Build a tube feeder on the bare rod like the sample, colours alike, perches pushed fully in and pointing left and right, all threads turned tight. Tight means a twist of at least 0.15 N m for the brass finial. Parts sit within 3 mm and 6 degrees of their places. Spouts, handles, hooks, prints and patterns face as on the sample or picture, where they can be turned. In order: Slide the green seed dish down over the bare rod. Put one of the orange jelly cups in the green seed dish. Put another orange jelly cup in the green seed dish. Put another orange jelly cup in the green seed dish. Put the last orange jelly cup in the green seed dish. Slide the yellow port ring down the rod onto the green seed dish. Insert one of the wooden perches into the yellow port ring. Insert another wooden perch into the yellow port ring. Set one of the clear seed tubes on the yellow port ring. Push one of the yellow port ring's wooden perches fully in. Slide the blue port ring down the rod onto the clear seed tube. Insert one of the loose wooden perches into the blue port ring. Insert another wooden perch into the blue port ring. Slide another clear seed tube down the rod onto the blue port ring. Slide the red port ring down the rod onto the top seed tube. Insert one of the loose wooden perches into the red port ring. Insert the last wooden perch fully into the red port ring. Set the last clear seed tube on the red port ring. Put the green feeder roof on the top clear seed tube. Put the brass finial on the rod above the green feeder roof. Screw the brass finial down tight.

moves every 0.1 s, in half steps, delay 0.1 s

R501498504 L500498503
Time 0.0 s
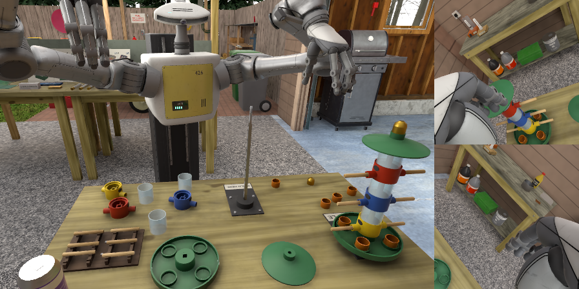C524 R445513374500600500547500412103t509490633i525612635m507613635r489613631e370517418 L565534419500600500454500589104t509510633i525388635m507387635r489387631e598527506

B499500494
B495500480
B490500463
R493496505 B486501449
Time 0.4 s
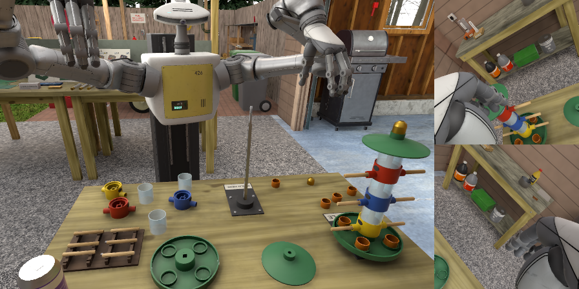C524 R435514376499600501541501409103t509490633i525612635m507613635r489613631e362517425 L557534414499600500459499591104t509510633i525388635m507387635r489387631e595526499

L495494506 B484501442
B484501441
B486500448
B490500461
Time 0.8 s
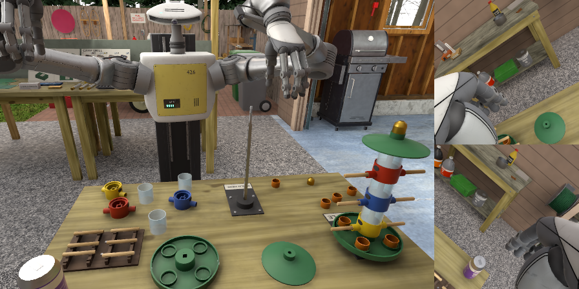C524 R400513390500600500524500403103t509490633i525612635m507613635r489613631e340517449 L527533405500600500476500597104t509510633i525388635m507387635r489387631e582526482

B495500479
hold
hold
hold
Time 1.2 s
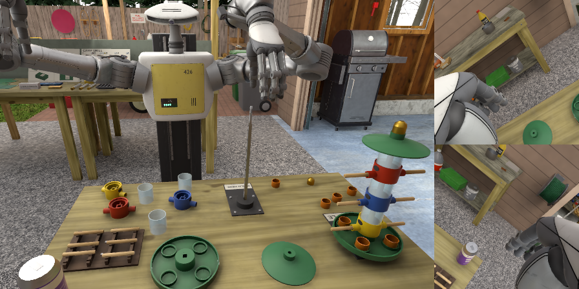C524 R397514392500600500522500402103t509490633i525612635m507613635r489613631e336517454 L524534404500600501479500598104t509510633i525388635m507387635r489387631e579527479

hold
L499496506
hold
R504498502r499489501
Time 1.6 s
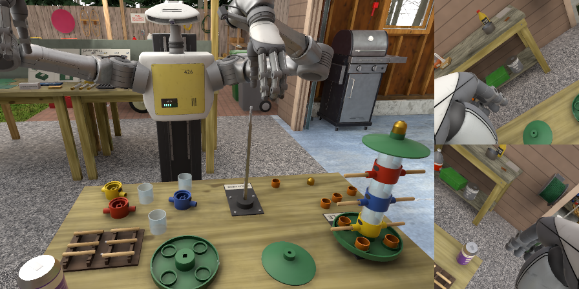C524 R396513392500600500522500402103t509490633i525612635m507613635r489613631e336517454 L524533404500600500479500598104t509510633i525388635m507387635r489387631e579526479

Rr499455493
Ri501500500r500437468
Rr501449444
Rr502478451
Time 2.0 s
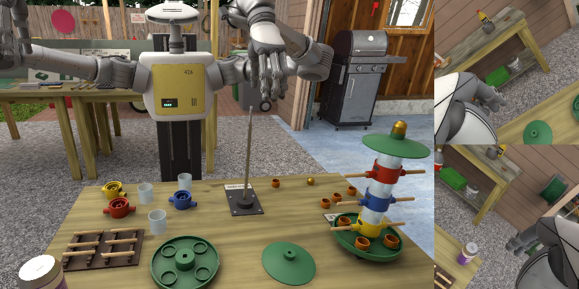C524 R396513392500600500522500402103t509490633i526612635m507613635r488547597e336517454 L524534404500600500479500598104t509510633i525388635m507387635r489387631e579527479

hold
Rr500500492
Rr500500498
hold
R507500503500502497500
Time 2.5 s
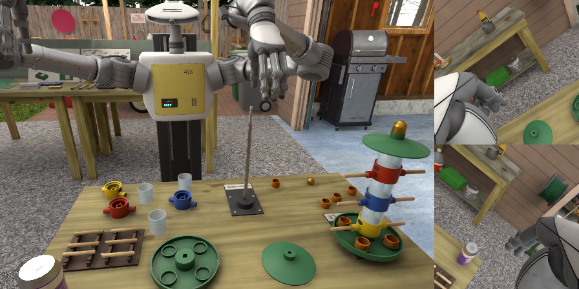C524 R396513392500600500522500402103t509490633i526612635m507613635r489543572e336517454 L524534404500600500479500598104t509510633i525388635m507387635r489387631e579527479

R513500501501502494500
R522502499501504492500
R529502499501506487500e509502491
R539504500501508484500e507498495
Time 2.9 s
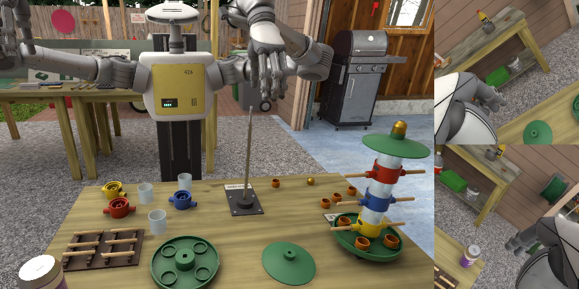C524 R400514391505600501519500402103t509490633i526612635m507613635r489543572e337518453 L524534404500600500479500598104t509510633i525388635m507387635r489387631e579527479

R546504499503510480500e508496494
R554506501505512477500e512502489
R562508501508514473500e514506485
R567508502510516469500e514506485
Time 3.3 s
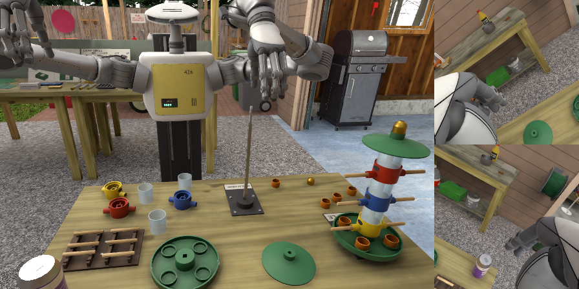C524 R411516391521598503511501401103t509490633i526612635m507613635r489543572e339518451 L524534404500600500479500598104t509510633i525388635m507387635r489387631e579527479

R574508504512518465500e515504487
R578510506515520462500e517504486
R583508510520522459500e518504485
R589508511523524457500e520504483
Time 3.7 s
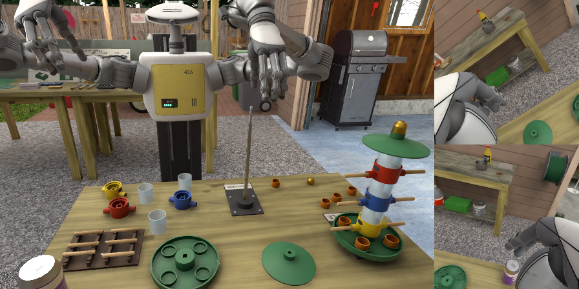C524 R431518391550586509496513401103t509490633i526612635m507613635r489543572e342518449 L524534404500600500479500598104t509510633i525388635m507387635r489387631e579527479

R590508513529526455500e522506482
R590508517535528453500e522506482
R590510520540530452500e522506482
R590508520546530451500e523502484
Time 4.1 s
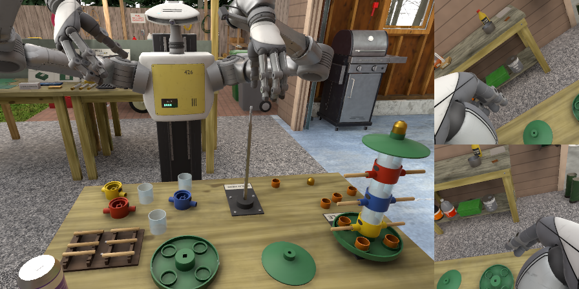C524 R449519394575564514486536408103t509490633i526612635m507613635r489543571e347518445 L524534404500600500479500598104t509510633i525388635m507387635r489387631e579526479

R589510523553532450500e525504483
R584512522559536451500e526508482
R581514524565536454500e528508480
R575518523571538455500e529506482
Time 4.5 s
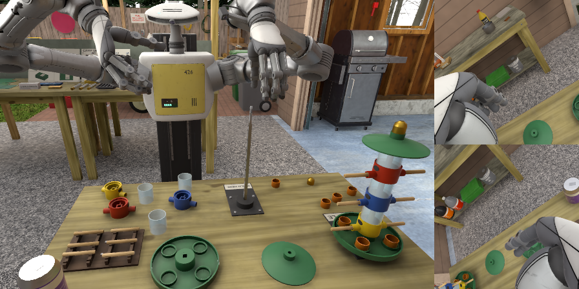C524 R472520398597522508487580441103t509490633i526612635m507613635r489543571e352518442 L524534404500600500479500598104t509510633i525388635m507387635r489387631e579526479

R572520522576538459500e529504482
R567526522580540461500e529508482
R562530522587542463500e532506483
R557534521591542465500e530506484
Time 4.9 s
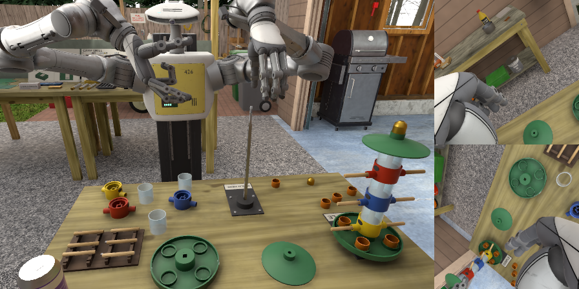C524 R485524401599496486502600491103t509490633i526612635m507613635r489543571e358519438 L524534404500600500479500598104t509510633i525388635m507387635r489387631e579527479

R555530520596542466500e533502484
R553518516606544462500e533504484
R552492505616548453500e531506485
R548462481623552445500e532502487
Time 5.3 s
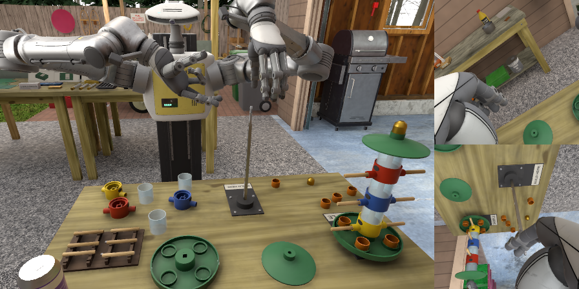C524 R497529402586495449537574555103t509490633i526612635m507613635r489543571e364518436 L524534404500600500479500598104t509510633i525388635m507387635r489387631e579526479

R536442457621550442500e531502488
R519436437609548443500e525504490
R503442422595548448500
R490454414587548453500
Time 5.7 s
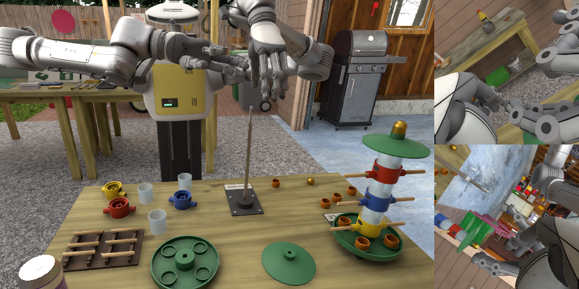C524 R503518388561524424579483558103t509490633i526612635m506613635r489543571e370516434 L524534404500600500479500598104t509510633i525388635m507387635r489387631e579526479

R484472411582546457500
R478490413580546461500e519510492
R471506418578546465500e517510493
R470522426577546470500e517508493
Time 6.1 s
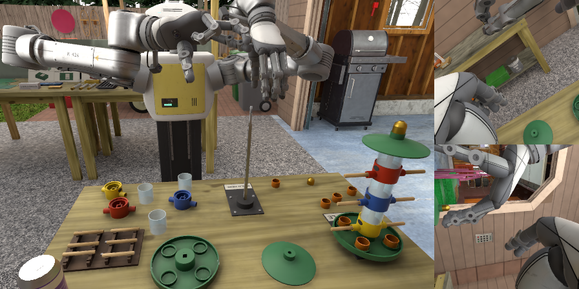C524 R499516371548551429580441511103t509490633i526612635m506613635r489543571e373516433 L524534404500600500479500598104t509510633i525388635m507387635r489387631e579527479

R469534439572544474500
R470546450570542478500
R468552459565540481500
R470556472563538485500
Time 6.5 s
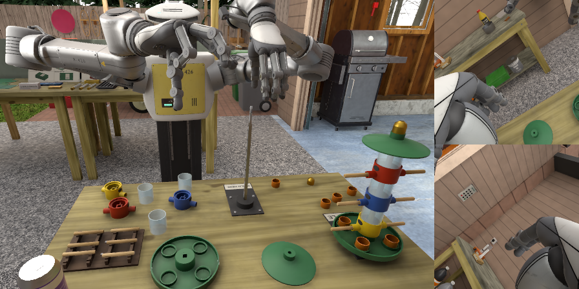C524 R492526359542577451561437453103t509490633i526612635m506613635r489543571e376515433 L524534404500600500479500598104t509510633i525388635m507387635r489387631e579526479

R471558484558536488500
R475554493555532491500
R478552501549528493500
R481548508544526496500
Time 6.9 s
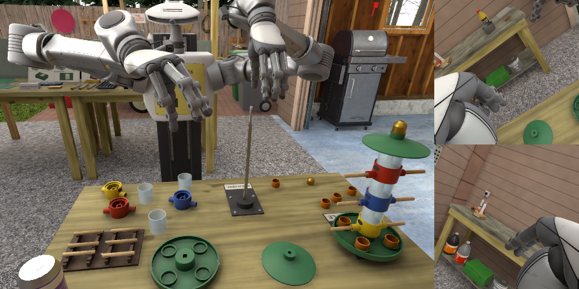C524 R486541356541589480537464414103t509490633i526612635m506613635r489543571e378514432 L524534404500600500479500598104t509510633i525388635m507387635r489387631e579526479

R484544512540524498500
R488536514535520497500
R489530515529516499500
R492524516524512500500
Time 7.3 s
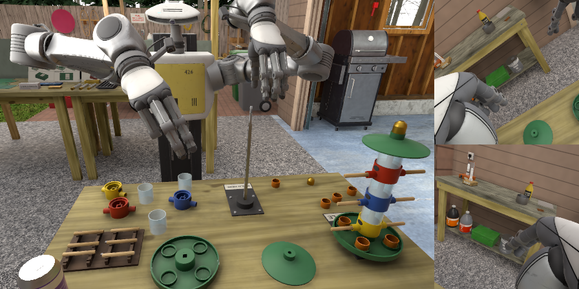C524 R483549359542591497524486404103t509490633i526612635m506613635r489543571e379515432 L524534404500600500479500598104t509510633i525388635m507387635r489387631e579526479

R493518515520510501500
R495514511513506501500
R497508507507504500500
hold
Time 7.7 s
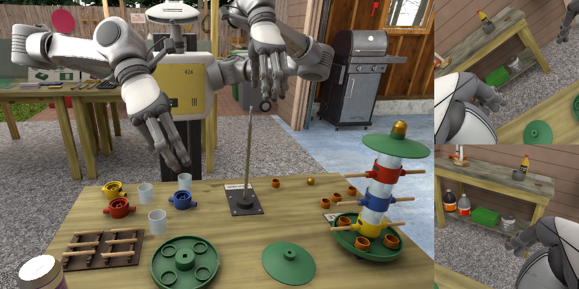C524 R482554362542591507517499401103t509490633i526612635m506613635r489543571e380515432 L524534404500600500479500598104t509510633i525388635m507387635r489387631e579526479

hold
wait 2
R498496504
hold
R498496504
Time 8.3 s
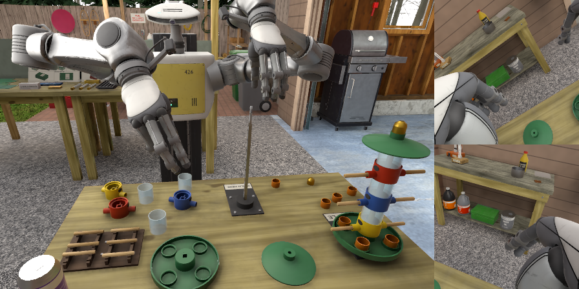C524 R482554362542591507517500401103t509490633i526612635m506613635r489543571e380515432 L524534404500600500479500598104t509510633i525388635m507387635r489387631e579526479

hold
hold
R497520502t500503501i500499500m500499500 L528496522496514501500
R494544502t501506501i500495501m500496500e498522494 L558494545491528501500
R494572502t501509500i500492500m500492500e494534492 L578496555492532503500
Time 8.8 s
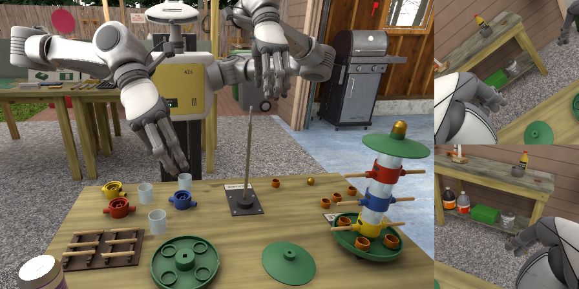C524 R481559362542591507517500401101t509493634i526610635m506611635r489543571e379517431 L530533408500600497489503599104t509510633i525388635m507387635r489387631e586529486

R492590503t502510500i500491500m500490500e492550489 L579498557492532503500
R487602499t502509500i500491500m500490500e494558487 L578498555491532504500
R486604498t502510500i500491500m500490500 L575498555490534502500
R487602499t502509500i500490500m500490500 L575498555491534501500
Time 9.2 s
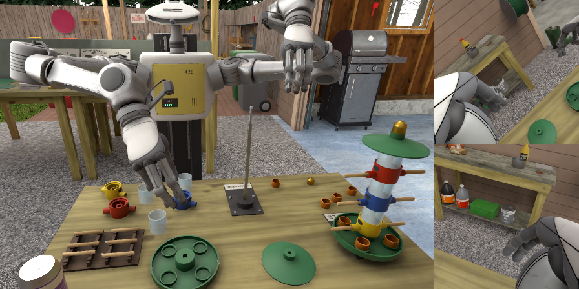C524 R479580362542591507517500401076t511506634i526597636m506598635r489543571e376528429 L548533419496599490514510599104t509510633i525388635m507387635r489387631e600534508

R487602502t501504500i500496500m500495500 L577498553492532503500
R486602500500500500500t500503500i500496500m500495500e503562493 L577498553492532503500
R487598499t500509500i500495500m500496500r500500499 L575498555492534503500
R490578500t500501500i500499500m500499500r501500500 L577498553492534503500
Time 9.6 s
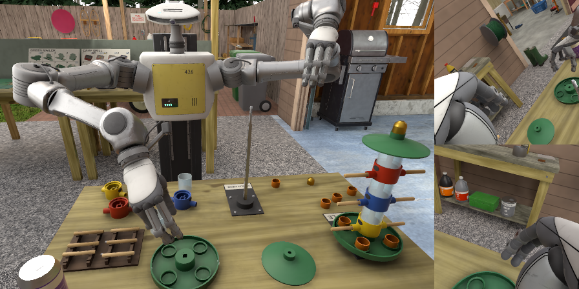C524 R477602361541591507517500401061t512513634i526590636m506590635r489543571e375541428 L565533431491598485538517591104t509510633i525388635m507387635r489387631e607536529

R491556501t500504500i500498500m500497500 L577500553492532503500
R494526502t499497500i500501500m501500500 L575500555491532501500
R497506502r499500500 L571500552493532500500
Rm500501500 L559500542496526501500
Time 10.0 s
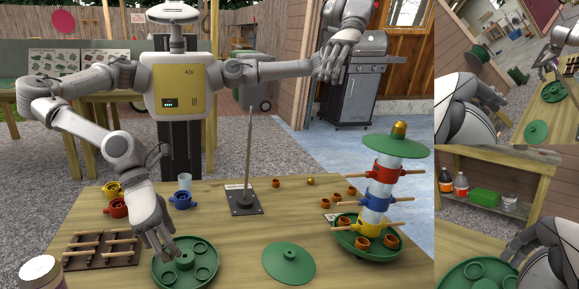C524 R476610361542591507517500401060t512513634i526590636m507590635r489543571e375547428 L583533443484597480560525576104t509510633i525388635m506387635r489387631e609537543

L541500530498518501500
L519500516
L503498505500502500500
L497498502
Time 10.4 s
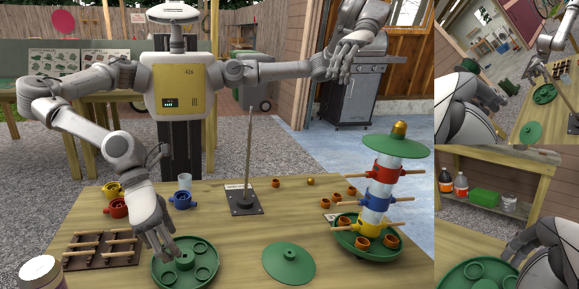C524 R476610361542591507517500401061t512512634i526590636m507590635r489543571e374547428 L587533445483596480564527572104t509510633i525388635m506387635r489387631e609538544

hold
R501502502
R511516505
R521532505
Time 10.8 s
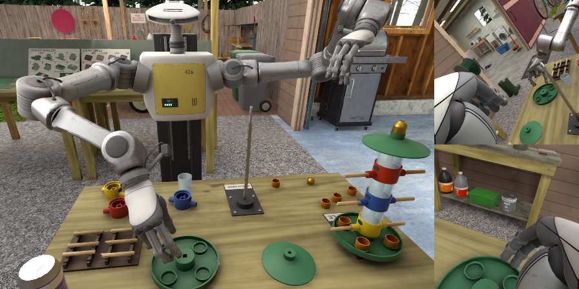C524 R477611362542591507517500401061t512512634i526590636m507590635r489543571e376548428 L587533445483596480564526572104t509510633i525388635m506387635r489387631e609538544

R523540505
R521538505
R512534504e519522499
R504528502t500502500i500498500m500498500
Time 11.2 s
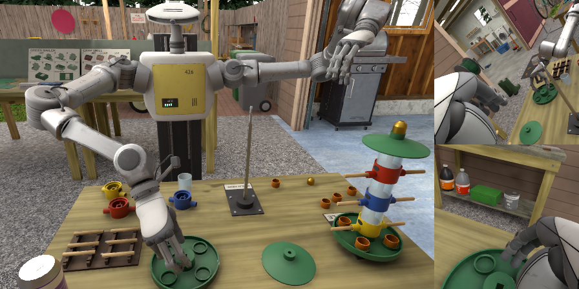C524 R482620362541591507517500401061t512512634i526590636m507590635r489543571e380555428 L587533445483596480564526572104t509510633i525388635m506387635r489387631e609539544

R498518501t501505500i500495500m500495500
R497510502m500495500
R497504502t501504500i500495500m500495500
Rt501504500i500495500m500495500
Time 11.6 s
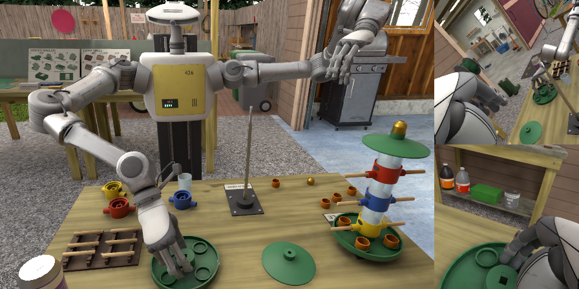C524 R482623362542591507517500401051t513517634i526585636m507584635r489543571e381557428 L587533445483596480564526572104t509510633i525388635m506387635r489387631e609539544

Rt501504500i500495500m500495500
Rt501504500i500494500m500495500
Rt501504500i500494500m500495500
Rt500499500i500498500m500499500
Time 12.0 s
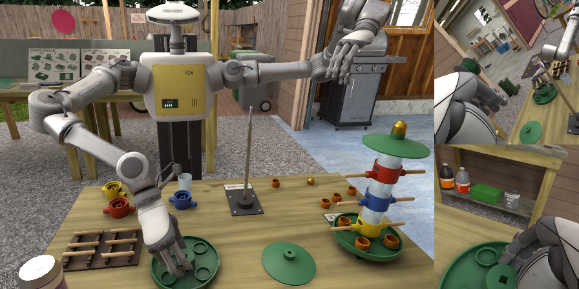C524 R482623362542591507517500401042t514520634i526578636m507578636r489543571e381557428 L587533445483596480564526572104t509510633i525388635m506387635r489387631e609539544

R500494503t501511498i499495499m500495498r500500499
R503470508t502524495i499490498m500490497r500500497
R508440514t503533491i498485496m500486495
R513414525t503531491r500500497
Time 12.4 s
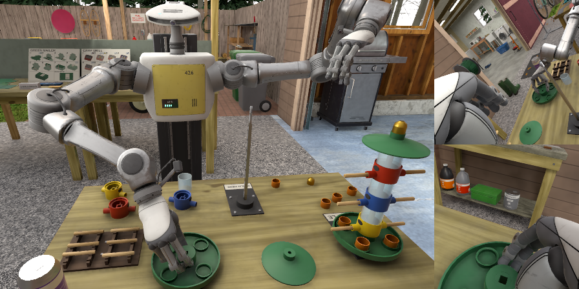C524 R483615364542591507517500401038t514523634i526578636m507578635r489543568e380554428 L587533445483596480564526572104t509510633i525388635m506387635r489387631e609539544

R520402535t503532491i498483496m499484495r500500497e504438495
R523400540500502500500t503531491r500500497e508432497 Le500500493
R523398540t503532491r500501497
R523400540t503532490m500485495r500501497
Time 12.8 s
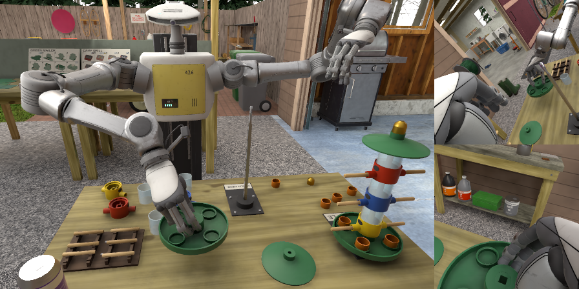C524 R488597371542591506515499401038t514522634i526577636m506577635r489544565e380540427 L587533445483596480564526572104t509510633i525388635m506387635r489387631e609538544

R525398539t503532490r500501497
R523400540t503532490r500501497e515436504
R523400540t503532490e521434505
R523400540t503532490r500501498e522440507
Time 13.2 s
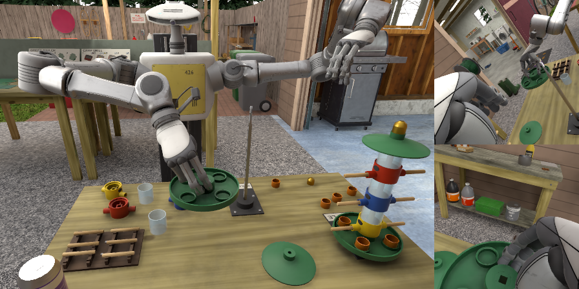C524 R494573380542591506515500401038t514523634i526577636m506577635r489545561e382526428 L587533445483596480564526572104t509510633i525388635m506387635r489387631e609538544

R523402540t503532490r500502499e526442509
R524400537500502500500t502532490e525440512
R523400540t502532490e526440513
R523400540t502532490e528442515
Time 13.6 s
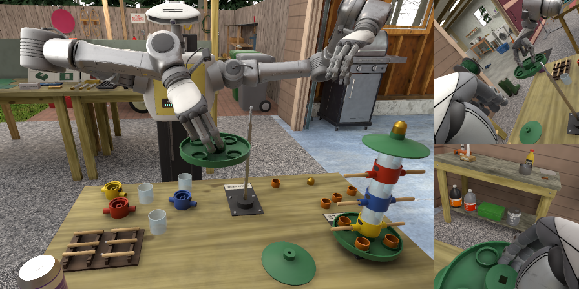C524 R500551389542591506514500401038t514523634i526577636m506577635r489547560e386513431 L587533445483596480564526572104t509510633i525388635m506387635r489387631e609538544

R523406540t502532490e529448516
R527426545t502532490e532458514
R530450552t502532490e534468510
R534472559t502532490e536478506
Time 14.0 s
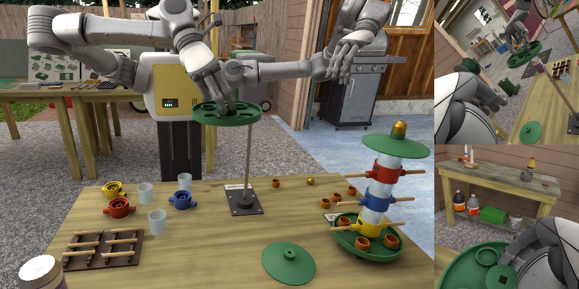C524 R506538397542591506514500401038t514523634i526577636m506577635r489547560e392503434 L587533445483596480564526572104t509510633i525388635m506387635r489387631e609538544

R537490562t502532490e538484505
R539500563t502532490
R541502564t502532490
R539500566502500499500t502532490
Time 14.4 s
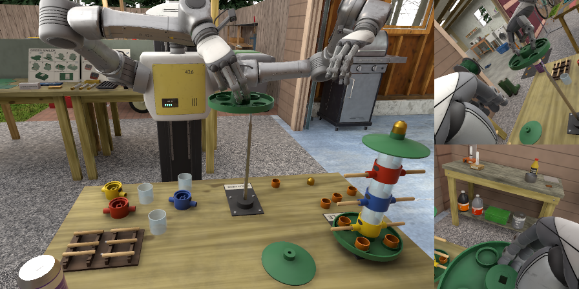C524 R515538411542591506514500401038t514523634i526577636m506577635r489547560e400500435 L587533445483596480564526572104t509510633i525388635m506387635r489387631e609538544

R535502561t502532490
R523512543t502532490
R511518522t502532490
R500514507t502532490
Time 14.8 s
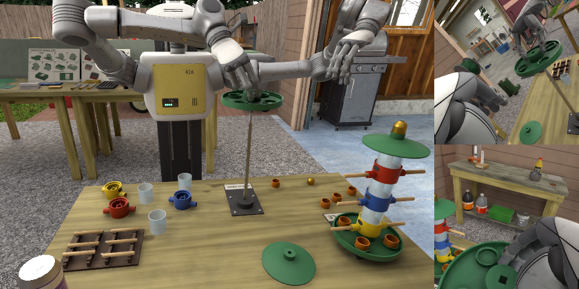C524 R522540420542591506514500401038t514523634i526577636m506577635r489547560e406500436 L587533445483596480564526572104t509510633i525388635m506387635r489387631e609538544

Rt502532490
R497498502t502532490
Rt502532490
Rt502532490
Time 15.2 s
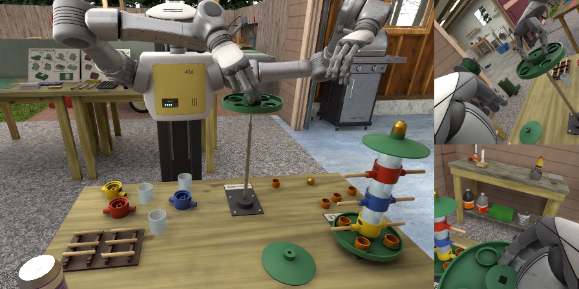C524 R522541420542591506514500401038t514523634i526577636m507577635r489547560e406500435 L587533445483596480564526572104t509510633i525388635m506387635r489387631e609538544

R497498502498498501500t502532490
R497500502498496504500t502532490
R497510502500496503500t502532490
R497522502t502532490e501510494
